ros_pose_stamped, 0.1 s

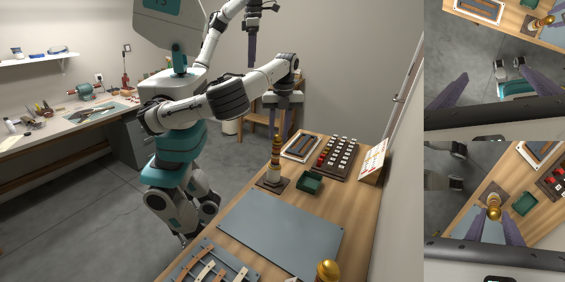R 456 -96 216, 0 0 -100, 100 10 0, 37. L 337 160 439, 0 0 -100, 0 -100 0, 128. Base. Camera 389 -832 604, -22 85 -49, 97 22 -5
right_pose: {position: {x: 0.4556, y: -0.0961, z: 0.2163}, orientation: {x: 0.672, y: 0.741, z: 0.002, w: 0.001}}
right_gripper: {position: 0.0371}
left_pose: {position: {x: 0.3367, y: 0.1603, z: 0.4392}, orientation: {x: 1.000, y: 0.001, z: 0.000, w: 0.001}}
left_gripper: {position: 0.1280}
base: {forward: 0.0000, left: 0.0000, turn_left: 0.000}

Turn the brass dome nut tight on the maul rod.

right_pose: {position: {x: 0.4557, y: -0.0961, z: 0.2163}, orientation: {x: 0.484, y: 0.875, z: -0.002, w: 0.001}}
base: {forward: -0.0001, left: 0.0000, turn_left: 0.000}
